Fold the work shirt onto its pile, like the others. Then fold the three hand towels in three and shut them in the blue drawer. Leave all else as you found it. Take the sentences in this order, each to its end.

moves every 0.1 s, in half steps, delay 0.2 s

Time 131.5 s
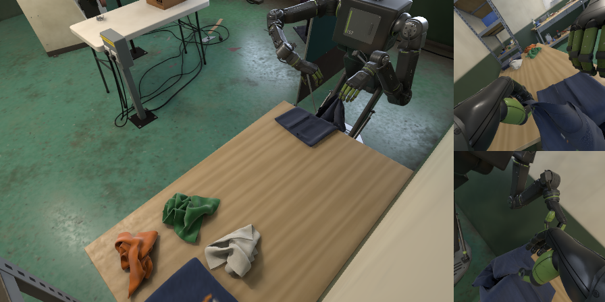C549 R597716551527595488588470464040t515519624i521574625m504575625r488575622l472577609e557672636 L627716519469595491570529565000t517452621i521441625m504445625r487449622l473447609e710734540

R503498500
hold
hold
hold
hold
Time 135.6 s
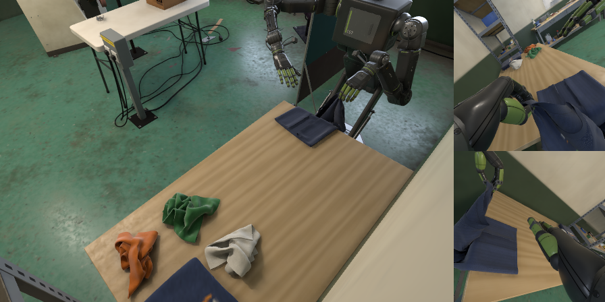C549 R563712549507597476527475407029t558603575i527641599m504652603r483643600l461621587e555661657 L627716519469595491570529565000t517452621i521441625m504445625r487449622l473447609e711734540

R506510500501502501500t499501500
R508522500501506501500
R510538501503508500500
R510546501503510500500
R511554500504512501500e498502484
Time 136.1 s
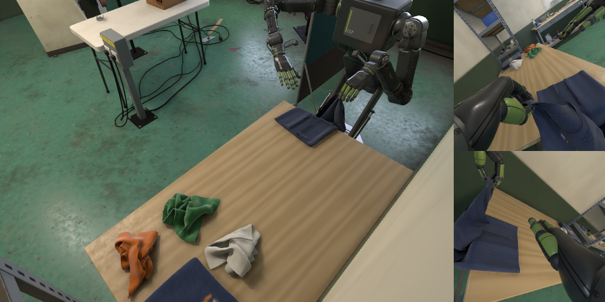C549 R564716549506597477524476406030t556604575i527643596m504653602r483645598l460623585e555661657 L627716519469595491570529565000t517452621i521441625m504445625r487449622l473447609e711734540

R513560498504512501500e498498479
R511560500503512503500e498498479
R511560500503514503500e499502475
R511560500503514500500
R511560500503512500500
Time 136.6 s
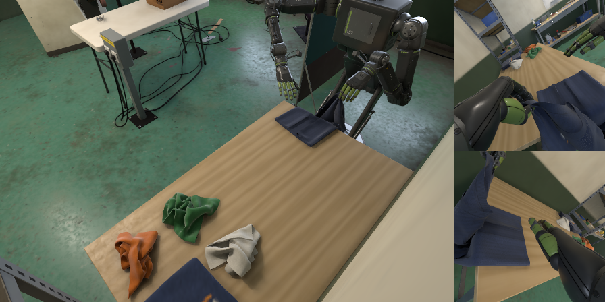C549 R566731549503598480514479403029t556604575i527643596m504653602r483645598l460623585e555661653 L627716519469595491570529565000t517452621i521441625m504445625r487449622l473447609e710734540

R507560501504514501500
R506560500503514503500
R506560500501510501500
R507560501500506500500
R507556501499506501500
